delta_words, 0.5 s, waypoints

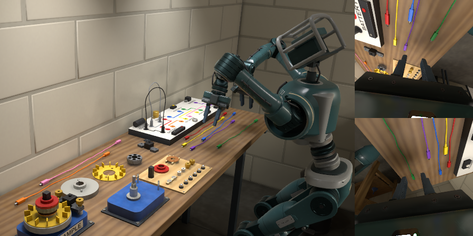R 376 586 1869, 16 94 31, -80 -6 60, 36. L 172 584 1589, -23 92 -30, 90 9 -42, 36. Base. Camera 1523, 2 34 94, 100 -6 0

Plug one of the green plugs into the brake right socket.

R right 77 down 50 away 67 tipaway 13 ccw 3 tipright 13 L right 56 down 52 away 5 tipnear 18 cw 6 tipleft 4
